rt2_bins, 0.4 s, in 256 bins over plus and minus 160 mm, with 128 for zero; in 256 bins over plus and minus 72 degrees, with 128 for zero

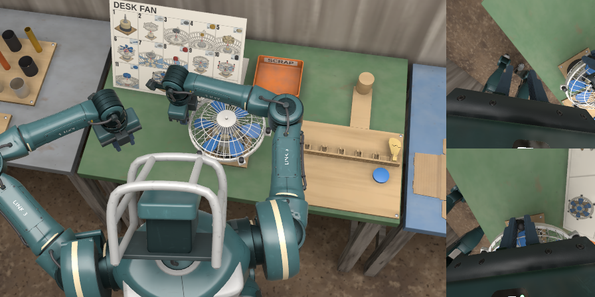R 511 -40 130, 0 -1 -100, 95 -32 1, 15. L 406 125 228, 1 1 -100, 33 -94 0, 29. Base. Camera -296 -85 1574, 43 -3 -90, -15 -99 -4

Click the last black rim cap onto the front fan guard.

0 129 128 133 128 128 128 255 128 128 128 128 128 128 187 128 128 128
